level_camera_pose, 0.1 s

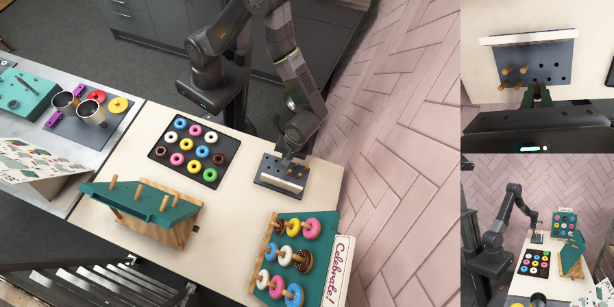R 211 801 340, 2 100 -2, -93 3 36, 12. Base. Camera 888, -1 91 41, 100 1 0
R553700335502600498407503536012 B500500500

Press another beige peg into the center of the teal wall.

R542694333509599492406511533000
